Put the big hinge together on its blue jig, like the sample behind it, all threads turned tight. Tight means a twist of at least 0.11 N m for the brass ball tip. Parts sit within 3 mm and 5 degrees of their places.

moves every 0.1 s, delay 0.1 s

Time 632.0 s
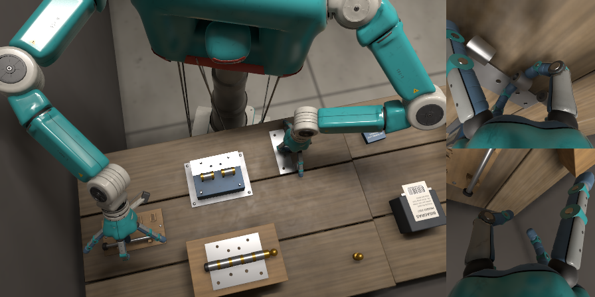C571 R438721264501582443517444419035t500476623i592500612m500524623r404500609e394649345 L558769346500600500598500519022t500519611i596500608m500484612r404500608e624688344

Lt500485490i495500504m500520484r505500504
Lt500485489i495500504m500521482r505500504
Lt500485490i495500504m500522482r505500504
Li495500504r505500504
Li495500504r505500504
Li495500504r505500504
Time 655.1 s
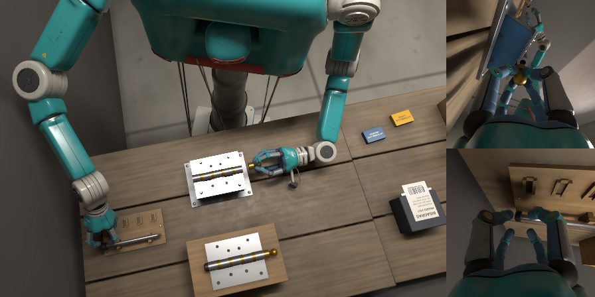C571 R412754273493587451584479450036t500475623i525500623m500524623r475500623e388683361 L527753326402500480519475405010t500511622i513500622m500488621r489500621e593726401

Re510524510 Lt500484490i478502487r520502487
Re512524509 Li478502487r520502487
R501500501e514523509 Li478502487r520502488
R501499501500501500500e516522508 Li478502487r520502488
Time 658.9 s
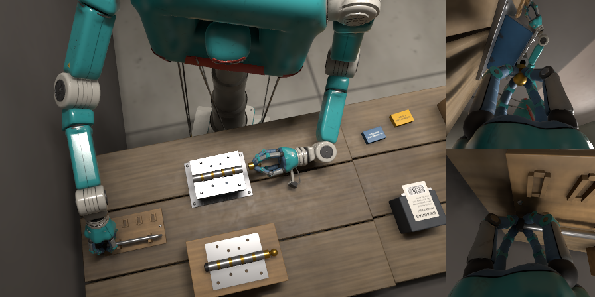C571 R411761266493587451584478451013t500487621i515500622m500513621r487500622e403699362 L527753326402500480519475405010t500511621i513500622m500488622r489500621e593726401

R500486501m501470477 Li479503487m501522485r520503488
R500478501 Li479503487m501522485r520503488
R501472502 Li479503487m501522485r520503488
R508477515500500498500i468500475m501470477r530500477 Li479503487m501522485r520503488
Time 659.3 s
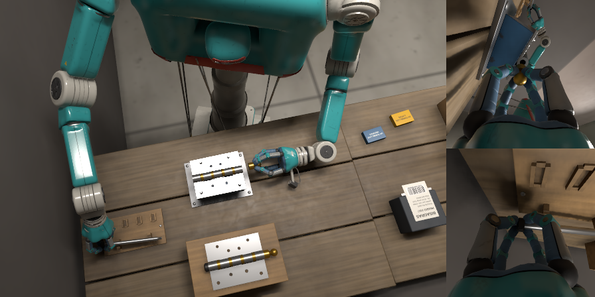C571 R411755266493587451584479451012t500488621i515500622m500513621r488500621e401698363 L527753326402500480519475405010t500511621i513500622m500488622r489500621e593726401

R515487532501499497500i467500474m502470477 Li479503487m501522485r520503488
R519495544501498496500m502470477r529500478 Li479503487m501522485r520503488
R521499547501498496500m502470477 Li479503487m501522485r520503488
R522502547502498496500t501519487m502470477 Li479503487m501522485r519503488
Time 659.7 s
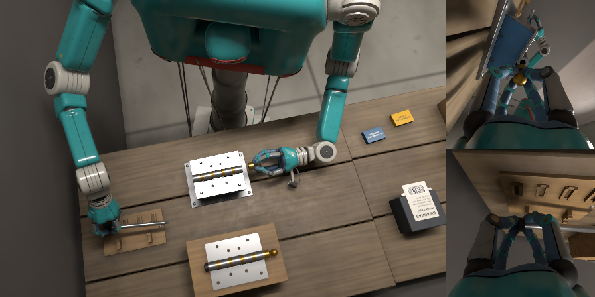C571 R418750281497588452584476452012t500488621i515500622m500513621r488500621e394701372 L527753326402500481519475405010t500511621i513500622m500488622r489500621e593726401

R522502547502498496500t501519487m502470477 Li479503487m501522485r519503488
R521501544502498496500t501519487m503470477 Li479503487m501522485r519503488
R518501538501498496500t501519487m503470477 Lt500483489i479503487m501522485r519503488
R514500528t501519487m503470476 Li479503487m501522485r519503488
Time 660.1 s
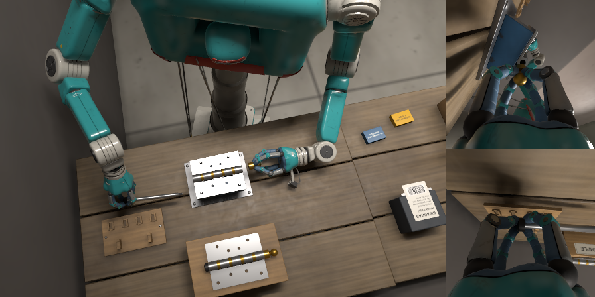C571 R427752300503589454584473454012t500488621i515500622m500513621r488500621e389707386 L527753326402500481519475405010t500511621i513500622m500488622r489500621e593726401

R509500519501499498500t501519487m503470476 Li479503487m501522485r519503488
R504499510t501519487i467500473m503470476 Li479503487m501522485r519503488
R501499504t501519487m503470476 Li479503487m501522485r519503488
Rt501519487m504470476 Li479503487m501522485r519503488
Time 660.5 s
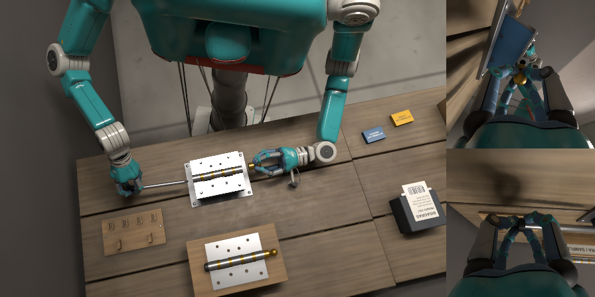C571 R430752307506589455584472455012t500488621i515500622m500513621r488500621e388709392 L527753326402500480519475405009t500511621i513500622m500488622r489500621e593726401

Rt501519488m504470477 Li479503487m501522485r519503488
Rt501519488m504470477 Li479503487m501522485r519503488
Rt501519488i466500473m504470477r528500479 Li479503487m501522485r519503488
Rt501519488m504470477 Li479503487m501522485r519503488
Rt501519487m504470476 Li479503487m501522485r519503488
Rt501519487i466500472m504470476 Lt500483488i479503487m501522485r519503488
Rt501519487m504470476 Li479503487m501522485r519503488
Rt501519488m504470477 Li479503487m501522485r519503488
R502497499500498499500t501519488m504470477r528500480 Li479503487m501522485r519503488
R504496496500496498500t501519488m505470477 Li479503487m501522485r519503488
R505495496501496498500t501519488m505470477r527500480 Li479503487m501522485r519503488
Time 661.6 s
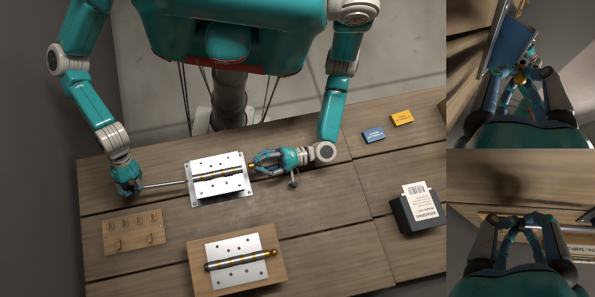C571 R431752307507589455585471456012t500488621i515500622m500513621r488500621e388708392 L527753326402500480519475405009t500511621i513500622m500488622r489500621e593726401

R504496497501497498500t501519488m505470477 Li479503487m501522485r519503488
R503497498t501519488m505470477 Li479503487m501522485r519503488
Rt501519488m505470477 Li479503487m501522485r519503489
Rt501518488m505470477r527500481 Li479503487m501522485r519503489
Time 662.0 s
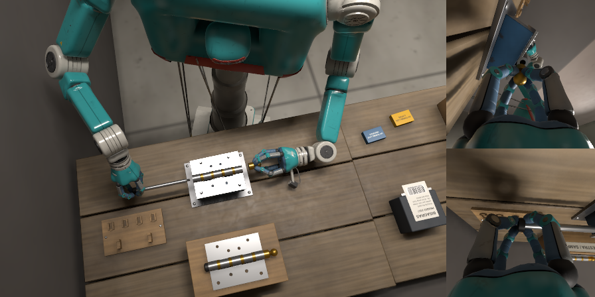C571 R432751305511589456586470459012t500488621i515500622m500513621r488500621e388707390 L527753326402500480519475405009t500511621i513500622m500488622r489500621e593726401

Rt501518488i466500471m505470476 Li479503487m501522485r519503489
Rt501518488m505470476 Li479503487m501522485r519503489
Rt501518488m505470476 Li479503487m501522485r519503489
Rt502518488m505470476r526500481 Li479503487m501522485r519503489
Rt502518488m506470476 Li479503487m501522485r519503489
Rt502518488m506470477 Li479503487m501522485r519503489
Rt502518488m506470477r526500482 Li479503487m501522485r519503489
Rt502518488m506470477 Li479503487m501522485r519503489
R504498501t502518488m506470476 Li479503487m501522485r519503489
R508498502500499500500t502518488m506470476 Li479503487m501522485r519503489
R511498503t502518488i466500470m506470476 Li479503487m501522485r519503489
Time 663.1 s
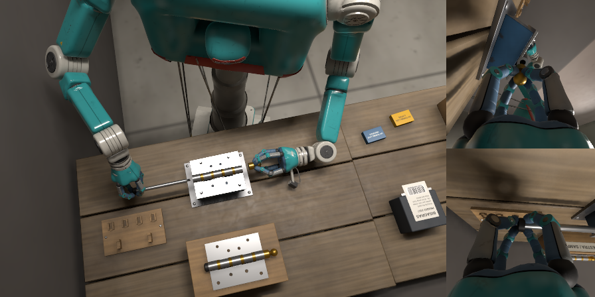C571 R433751305511589456586470459012t500488621i515500622m500513621r488500621e389708390 L527753326402500480519475405010t500511621i513500622m500488622r489500621e593726401

R511498503t502518488m506470476 Li479503487m501522485r519503489
R511498503t502518488m506470476 Li479503487m501522485r519503489
R511498503t502518488m506470476r525500482 Li479503487m501522485r519503489
R512498503t502518488m506470476r525500483 Li479503487m501522485r519503489
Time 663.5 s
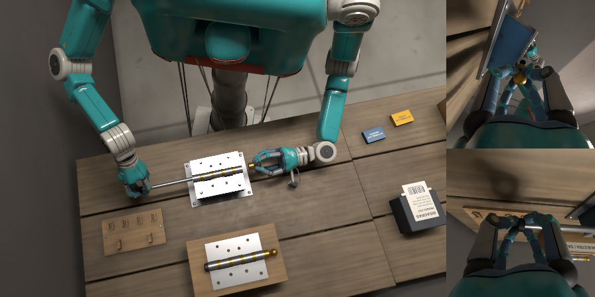C571 R438751306511589456587470460012t500488621i515500622m500513621r488500621e391709389 L527753326402500480519475405010t500511621i513500622m500488622r489500621e593726401

R514499504t502518488m507470476 Li479503487m501522485r519503489
R516499504t502518488i465500470m507470476 Li479503487m501522485r519503489
R518498504t502518488m507470476 Li479503488m501522485r519503489
R518498505t502518489m507470477 Li479503488m501522485r519503489
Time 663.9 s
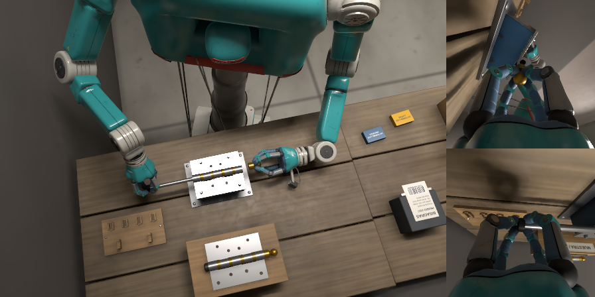C571 R444751308511589456587470460012t500488621i515500622m500513621r488500621e394711388 L527753326402500480519475405010t500511621i513500622m500488622r489500621e593726401

R519498505t502518489m507470477r524500484 Li479503487m501522485r519503489
R518498505t502518489m507470477 Li479503487m501522485r519503489
R518498505t502518489m507470477 Li479503487m501522485r519503489
R519498505t502518488m507470476 Li479503487m502522485r519503489
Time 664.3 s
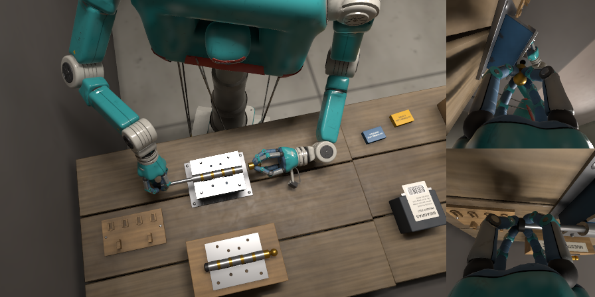C571 R452751309511589456587470460012t500488621i515500622m500513621r488500621e398713386 L527753326402500480519475405010t500511621i513500622m500488622r489500621e593726401

R519498504t502518488m507470476 Li479503488m502522485r519503489
R518498504t502518488i465500469m507470476 Li479503488m502522485r518504489
R518498505t502518488m507470476 Li479503487m502522485r518504489
R519498505t502518488m507470476 Li479503487m502522485r518504489
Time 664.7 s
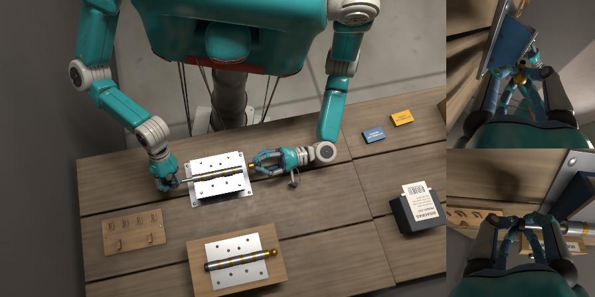C571 R460751311511589456587470460012t500488621i515500622m500513621r488500621e403715385 L527753326402500480519475405010t500511621i513500622m500488622r489500621e593726401

R519498505t502518489m508470476r523500485 Li479503488m502522485r518504490
R517498504t502518489m508470476 Li479503488m502522485r518504490
R514499504t502518489m508470476 Li479504488m502522485r518504490
R509499503t502518489m508470476 Li479504488m502523485r518504490
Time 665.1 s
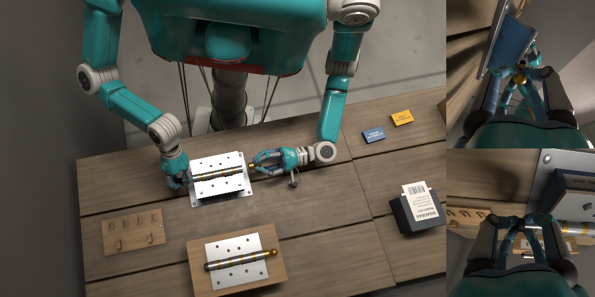C571 R468751313510589456587470460012t500488621i515500622m500513621r488500621e409716383 L527753326402500480519475405010t500511621i513500622m500488622r489500621e593726401

Rt502518489m508470476 Li479504488m502523485r518504490
R501498501t502518489m508470477 Li479504488m502523485r518504490
Rt502518489m508470477 Li479504487m502523484r518504489
Rt502515490i468500474m507473480r520500488 Li479504487m502523484r518504489
Rt501507497i485500492m502488494r509500496 Lt500482488i479504488m502523485r518504490
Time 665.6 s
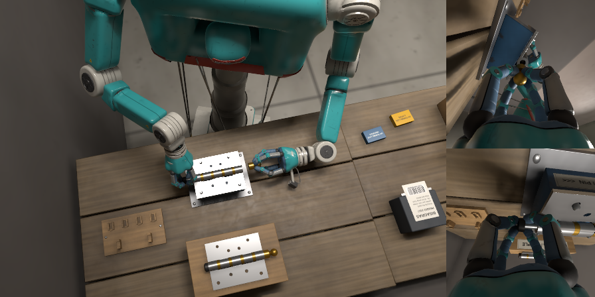C571 R470751313510589456587470460012t500487621i515500622m500513621r488500621e410717383 L527753326402500480519475405009t500511621i513500622m500488622r489500621e593726401

Rt500499500i501500500m500501500r500500501 Li479504488m502523485r518504490
Rt500498500i501500500m500502500r499500500 Li479504488m502523485r518504490
Rt500497500i502500500m500503500r497500500 Li479504487m502523484r518504489
Rt500497499i502500499m500503499r496500499 Li479504487m502523484r518504489
Rt500491501i507500500m500509500r490500500 Li479504487m502523484r518504489
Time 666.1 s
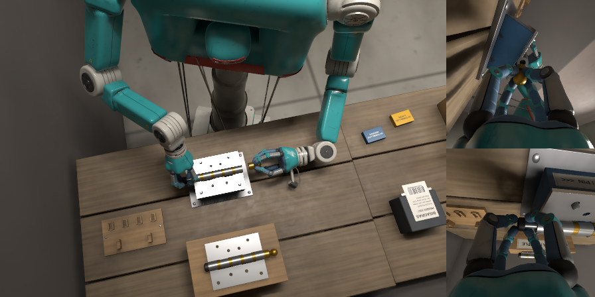C571 R470751313511589456587470460019t500484621i518500623m500516622r485500622e410717383 L527753326402500480519475405009t500511621i513500622m500488622r489500621e593726401

Rt500491501i509500500m500509501r491500501 Li479504488m502523485r518504490
Ri510500500r493500501 Li479504488m502523485r518504490
R500500501t500497501i510500501r496500501 Li479504487m502523484r518504489
Ri510500502 Li479504487m502523484r518504489
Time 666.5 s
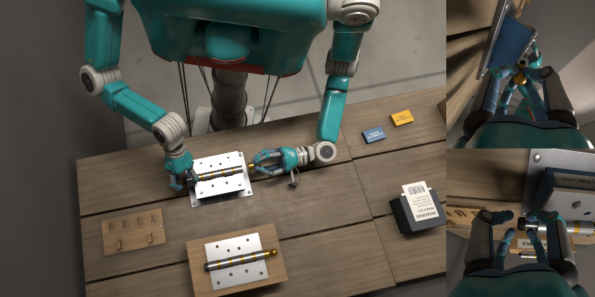C571 R470751313511589456586470460036t500475622i522500621m500524623r476500622e410717383 L527753326402500480519475405009t500511621i513500622m500488622r489500621e593726401

R500493504i510500502 Li479504487m502523484r518504489
R499483508 Li479504488m502523485r518504490
R498471506500501498500i503500501 Li479504488m502523485r518504490
R498464503503502494500i497500500 Li479504487m502523484r518504489
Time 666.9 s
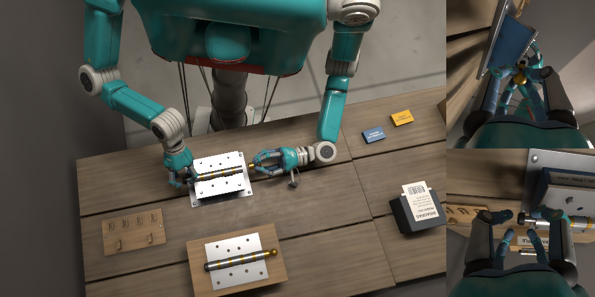C571 R470746315511589457586469460037t500474623i531500623m500525623r475500623e409717383 L527753326402500480519475405009t500511621i513500622m500488622r489500621e593726401

R498472500507505486500i495500500 Lt500482487i479504487m502523484r518504489
R497487498511508478500 Li479504487m502523484r518504489
R496496498513509474500 Li479504488m502523485r518504490
R495499498513508473500 Li479504488m502523485r518504490
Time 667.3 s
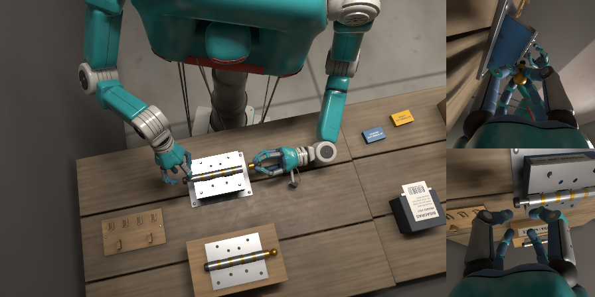C571 R469737315530589466573455448037t500474623i526500623m500525623r475500623e409716383 L527753326402500480519475405009t500511621i513500622m500488622r489500621e593726401

R495500498513508473500 Li479504488m502523485r518504490
R496500498514508474500 Li479504487m502523484r518504489
R496500498516508475500e509506509 Li479504487m502523484r518504489
R496501498518507475500e511505504 Li479504487m502523484r518504489
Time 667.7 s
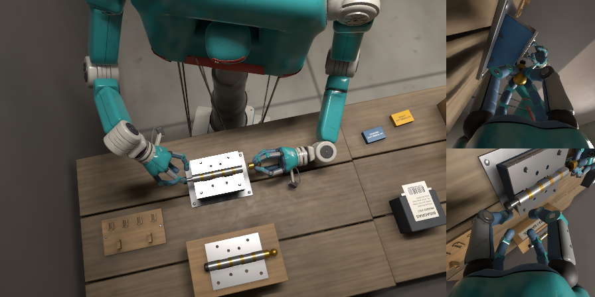C571 R468736314561576478544444430037t500474623i526500623m500525623r475500623e409719389 L527753326402500480519475405009t500511621i513500622m500488622r489500621e593726401

R497501498519505476500 Li479504488m502523484r518504490
R497501498520503477500 Li479504488m502523484r518504490
R497500498522502479500 Li479504488m502523484r518504490
R497500498523501480500 Li479504488m502523484r518504490
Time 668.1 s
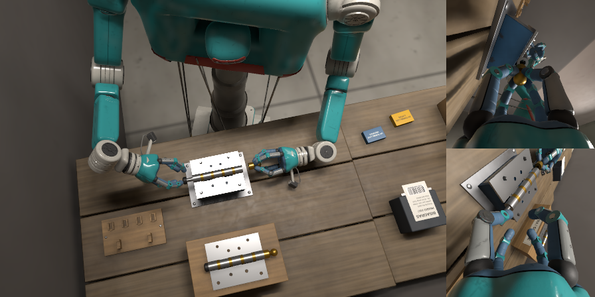C571 R466737314584554493520457412037t500474623i526500623m500525623r475500623e413720389 L527753326402500480519475405009t500511621i513500622m500488622r489500621e593726401

R497500498523500480500 Li479504488m502523484r518504490
R497501499523499480500 Li479504488m502523484r518504490
R497508499522499481500 Li479504488m502523484r518504490
R498516499520500483500 Li479504488m502523484r518504490
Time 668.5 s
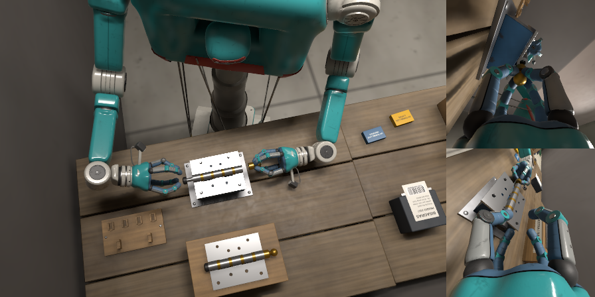C571 R465737313596526508512485402037t500474623i526500623m500525623r475500623e416718382 L527753326402500480519475405009t500511621i513500622m500488622r489500621e593726401

R498522500514500489500 Li479504488m502523484r518504490
R499527500506500495500 Li479504488m502523484r518504490
R500526501 Li479504488m502523484r518504490
R500521501 Li479504488m502523484r518504490
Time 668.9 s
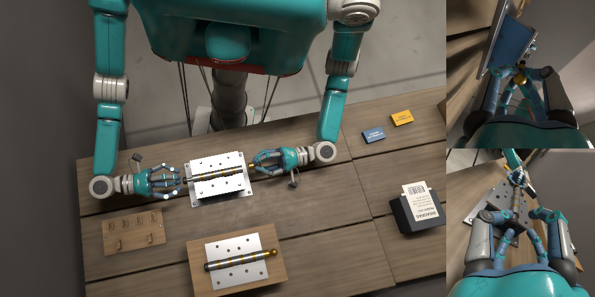C571 R464747312599509511511500401037t500474623i526500623m500525623r475500623e419715374 L527753326402500480519475405009t500511621i513500622m500488622r489500621e593726401

R500512501 Li479504488m502523484r518504490
R500504501 Li479504488m502523484r518504490
Li479504488m502523484r518504490
Li479504488m502523484r518504490
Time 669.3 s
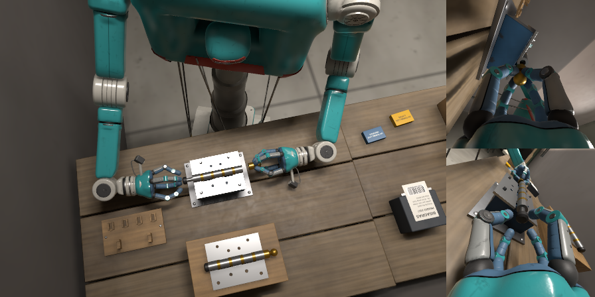C571 R465752312599510511511500401037t500474623i526500623m500525623r475500623e420713371 L527753326402500480519475405009t500511621i513500622m500488622r489500621e593726401

Li479504488m502523484r518504490
Li479504488m502523484r518504490
Li479504488m502523484r517504490
Li479504488m502523484r517504490
Li479504488m502523484r517504490
R503498501 Li479504488m502523484r517504490
R508496501500501499500 Li479504488m502523484r517504490
R510497501 Li479504488m502523484r517504490
R508498502 Li479504487m502523483r517504490
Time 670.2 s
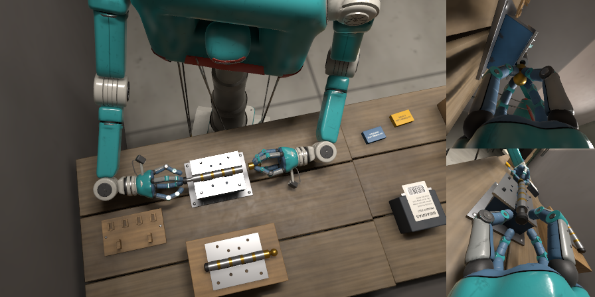C571 R466751312599510510510500401037t500474623i526500623m500525623r475500623e421714372 L527753326402500480519475405009t500511621i513500622m500488622r489500621e593726401

R505499502 Li479504487m502523483r517504490
Li479504488m502523484r517504490
Li479504488m502523484r517504490
Li479504488m502523484r517504490
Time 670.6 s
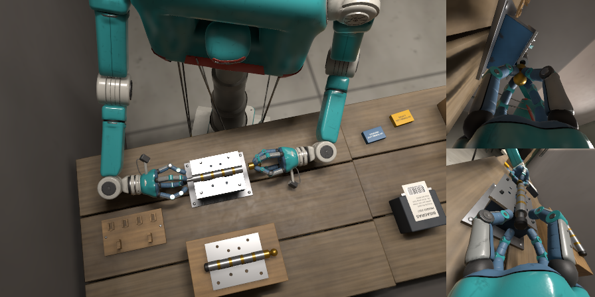C571 R468751313599509510510500400037t500474623i526500623m500525623r475500623e422715373 L527753326402500480519475405009t500511621i513500622m500488622r489500621e593726401

Rt500502500i498500500m500498500r502500500 Li479504488m502523484r517504490
Rt500511500i489500500m500490500r510500500 Li479504488m502523484r517504490
Rt500512500i488500500m500489500r512500500 Li479504488m502523484r517504490
Rt500511500i488500500m500489500r511500500 Li479504488m502523484r517504491
Rt500505497i492500496m500492496r508500496 Li479504488m502523484r517504491
Rt500513491i480500487m500480487r519500487 Li479504488m502523484r517504491
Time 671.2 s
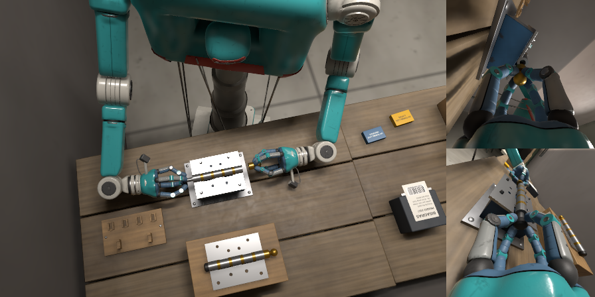C571 R468751313599509510510500400020t500484624i517500624m500517624r483500624e422715373 L527753326402500480519475405009t500511621i513500622m500488622r489500621e593726401

Rt500521485i470500477m500469477r530500477 Li479504488m502523484r517504490
Rt500523485i468500476m500468476r531500476 Li479504488m502523484r517504490
Rt500522485m500468476 Li479504488m502523484r517504491
Rr531500477 Li479504488m502523484r517504491
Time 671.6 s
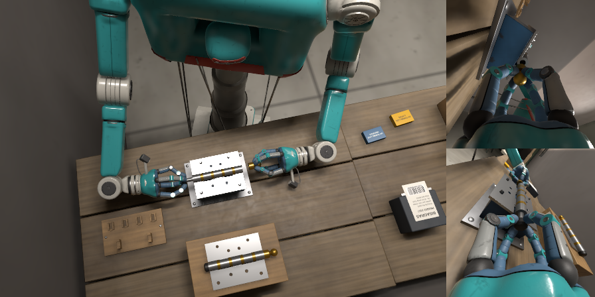C571 R468751313599509510510500400017t500486622i515500622m500515622r485500622e422715373 L527753326402500480519475405009t500511621i513500622m500488622r489500621e593726401

Li479504488m502523484r517504491
Li479504488m502523484r517504491
Li479504488m502523484r517504491
R503499501 Li479504488m502523484r517504491
R507498502 Li479504488m502523484r517504491
R509498502 Li479504488m502523484r517504491
R510499502 Li479504488m502523484r517504491
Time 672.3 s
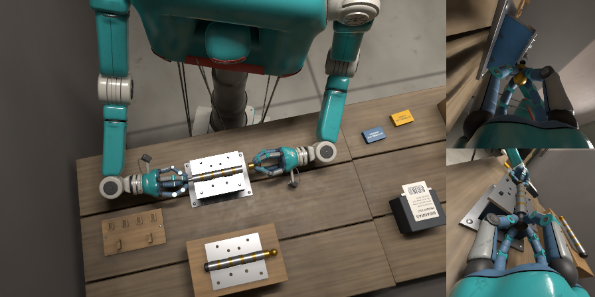C571 R470751313599509510510500400016t500486622i515500622m500515622r485500622e422715373 L527753326402500480519475405009t500511621i513500622m500488622r489500621e593726401

R509499503 Li479504488m502523484r517504491
R508499502 Li479504488m502523484r517504491
R505499501 Li479504488m502523484r517504491
Li479504488m502523484r517504491
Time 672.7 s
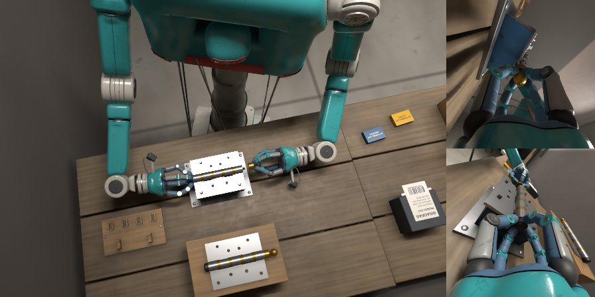C571 R473751314599509510510500400016t500486622i515500622m500515622r485500622e424716375 L527753326402500480519475405009t500511621i513500622m500488622r489500621e593726401

R503499501 Li479504488m502523484r517504491
Li479504488m502523484r517504491
Li479504488m502523484r517504491
L497498498i479504488m502523484r517504491
L494497496499499501500i479504488m502523484r517504491
L495497497i479504488m502523484r517504491
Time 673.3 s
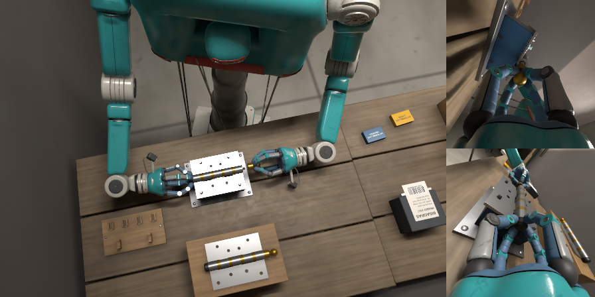C571 R473751314599509510510500400016t500486622i515500621m500515622r485500622e424716375 L526753326402500480519475405009t500511621i513500622m500488622r489500621e592726401

L498497499i480504488m502523484r517504491
L500498500i480504488m502523484r517504491
Li479504488m502523484r517505491
Li479504488m502523484r517505491
Li480504488m502523484r517505491
Li480504488m502523484r517505491
Li480504488m502523484r517505491
Ri470500478m500468475 Li479504488m502523484r517505491
Li480504488m502523483r517505491
Li480504488m502523483r517505491
Li480504488m502523484r517505491
Li480504488m502523484r517505491
L501499500i480504488m502523484r517505491
Li480504488m502523483r517505491
Li480504488m502523483r517505491
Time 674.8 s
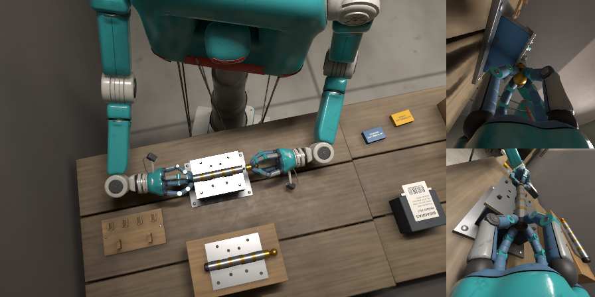C571 R473751314599509510510500400016t500486622i515500621m500515622r485500622e424716375 L525752325402499480520474405009t500511621i513500622m500488622r489500621e591726400

Li480505488m502523483r517505491
Li480505488m502523484r517505491
Lt501481487i480505488m502523484r517505491
L499498501500499500500i480505488m502523483r517505491
L498498501500499499500i480505488m502523483r517505491
L498498501i480505488m502523483r517505491
L498499500i480505488m502523483r517505491
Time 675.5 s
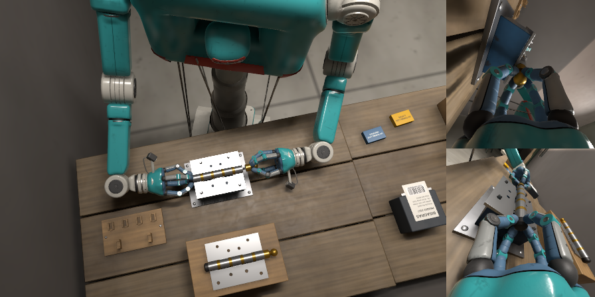C571 R473751314599509510510500400016t500486622i515500621m500515622r485500622e424716375 L524752325402500479520474406009t500511621i513500622m500488622r489500621e591726401

L497499500i480505488m502523483r517505491
L497499499i480505488m502523483r517505491
L498499499i480505488m502523483r516505491
L498498500i480505488m502523483r516505491
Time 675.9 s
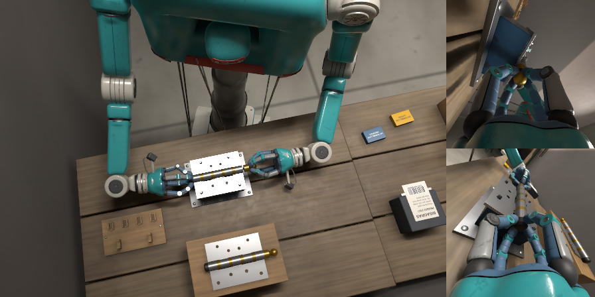C571 R473751314599509510510500400016t500486622i515500621m500515622r485500622e424716375 L523752324402500479520474406009t500511621i513500622m500488622r489500621e590726400

L498498500i480505488m502523483r517505491
L498498500495500499500i480505488m502523483r516505491
L499498500481500497500t501479484i476504485m502526480r520505488
L499498500466500494500t501477482i473504482m502529477r523504485
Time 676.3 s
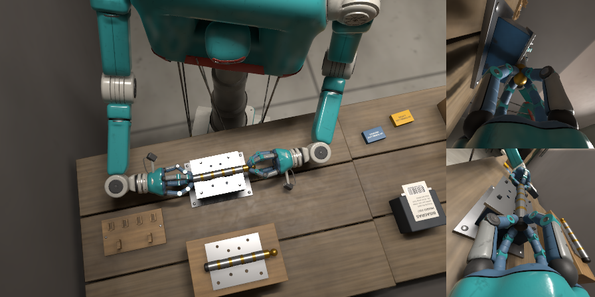C571 R473751314599509510510500400016t500486622i515500621m500515622r485500622e424716375 L522752324402501479520468407010t500511621i513500622m500488621r489500621e590726400

L499497500453499491500t501475480i471504479m502531474r526504482
L499497500445499489500i471504480m502531474r526504482
L499497500442500489500i471504480m502531474r526504482
L499497500441500489500i471504480m502531474r526504482
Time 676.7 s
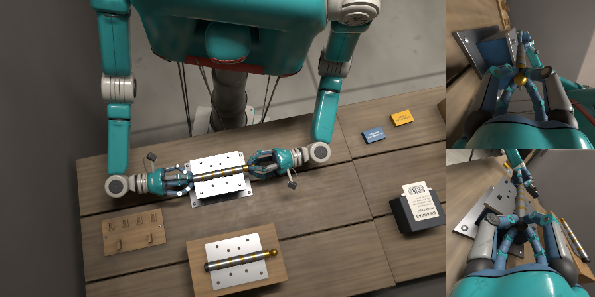C571 R473751314599509510510500400016t500486622i515500621m500515622r485500622e424716375 L522752324402501479510413452009t500511621i513500621m500488621r489500621e587727401

L499497501441500489500i471504480m502531474r526504482
L499496501442500489500i471504480m502531474r526504482
L498496501442500489500i471504480m502531474r526504482
L498496502442501489500i471504479m502531474r526504482
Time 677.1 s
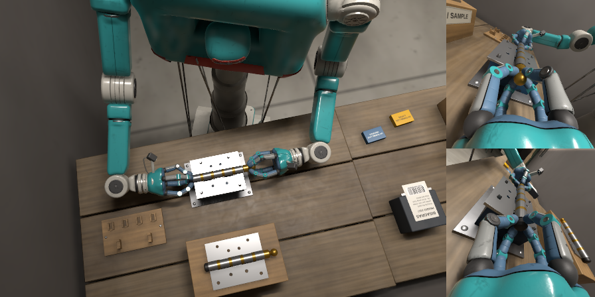C571 R473751314599509510510500400016t500486622i515500621m500515622r485500622e424716375 L522752324402501479491407536009t500511621i513500621m500488621r489500621e584727402

Ri470499479m499468474 L498496502442501489500t501475480i471504479m502531474r526504482
L498497502442501489500i472504480m502531474r526504482
L499497503442501489500t501476480i471504479m502531474r526504482
L499497503442501489500t501476480i471504479m502531474r526504482e491501501
